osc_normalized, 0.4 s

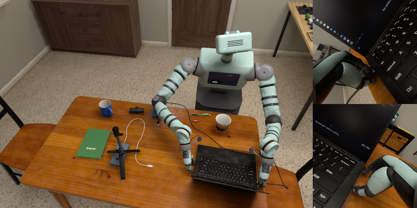R 694 -131 13, 2 34 -94, 100 -5 0, 22, tips 13 15 105, 13 63 105, 5 37 62. L 715 223 14, 6 12 -99, -99 12 -4, 6, tips 14 -29 104, 18 -48 105, 4 -47 105. Base. Camera 1382 -143 1151, -70 -17 -69, -20 98 -4

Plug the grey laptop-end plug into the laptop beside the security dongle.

[0.000, 0.000, 0.000, 0.000, 0.000, 0.000, 0.46, 0.000, 0.000, 0.000, 0.000, 0.000, 0.000, 0.000, 0.000, 0.000, 0.000, 0.000, 0.000, 0.000, 0.000, 0.000, 1.00, 0.000, 0.000, 0.000, 0.000, 0.000, 0.000, 0.000, 0.000, 0.000, 0.000, 0.000, 0.000]
